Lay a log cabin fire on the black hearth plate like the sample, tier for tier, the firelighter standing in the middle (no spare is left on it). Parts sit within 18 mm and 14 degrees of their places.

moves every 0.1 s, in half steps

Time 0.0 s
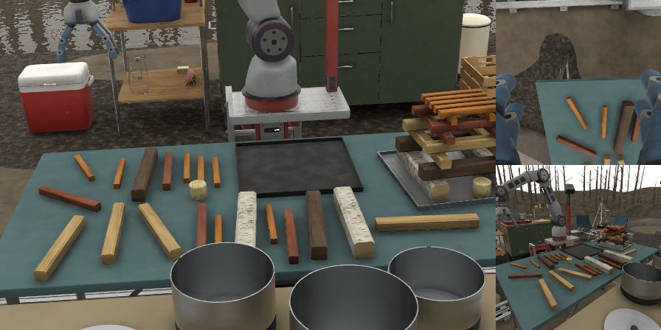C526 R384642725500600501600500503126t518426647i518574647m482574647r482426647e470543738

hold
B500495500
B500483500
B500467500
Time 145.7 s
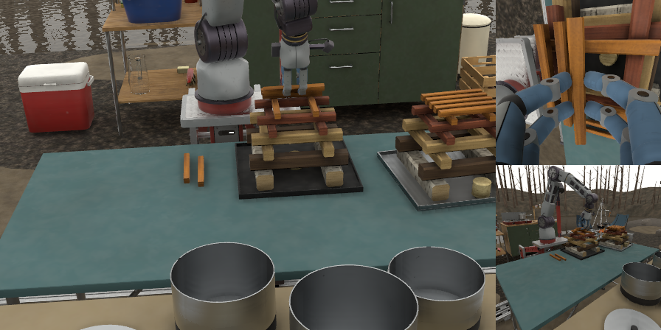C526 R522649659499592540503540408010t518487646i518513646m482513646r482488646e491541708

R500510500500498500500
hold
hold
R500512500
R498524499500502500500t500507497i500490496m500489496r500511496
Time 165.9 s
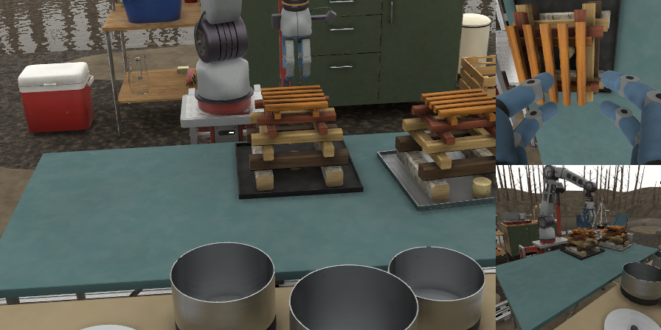C526 R523631645500600508504508400052t518466646i518533646m482533646r482466646e486537721

R499468502482500499500t500491500i500510500m500510500r500491500
Ri500506500
hold
hold
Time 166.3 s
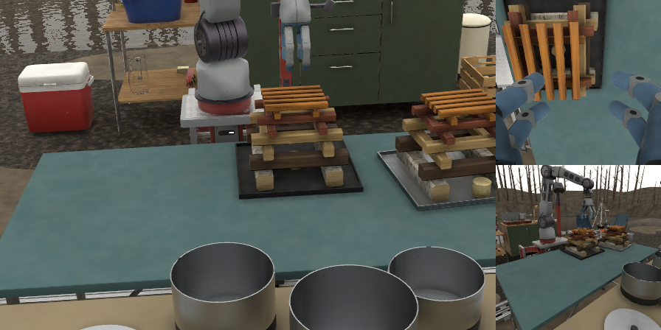C526 R522627644500600500504500400069t518457646i518542646m482543646r482458646e484536726

hold
hold
hold
hold
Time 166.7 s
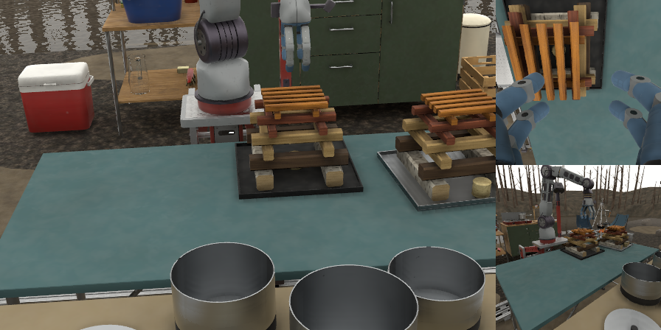C526 R522627644500600500504500400069t518457646i518543646m482543646r482458646e484536726

hold
hold
hold
hold
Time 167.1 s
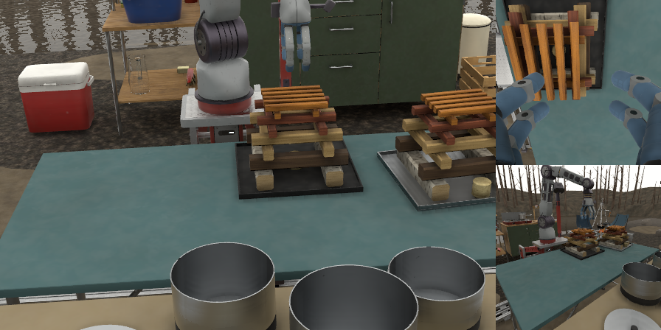C526 R522627644500600500504500400069t518457646i518543646m482543646r482458646e484536726

done
